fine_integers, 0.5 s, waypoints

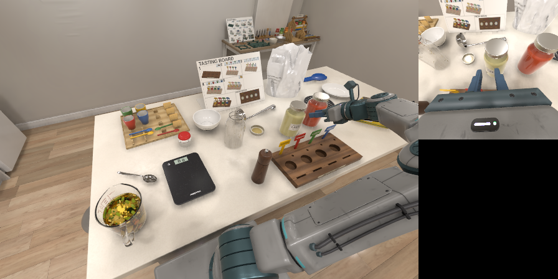R 381 -544 197, 79 5 -62, 7 -100 1, 28. Base. Head -24 44. Camera -2 116 642, 66 -29 -69, -41 -91 0
38121,-54382,19670,-28032,-1013,-13682,2797,0,0,0,-4181,7674

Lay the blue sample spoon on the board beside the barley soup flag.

44689,-42842,22734,-27075,-4908,-12782,1955,-3,-4,3,-4174,7669
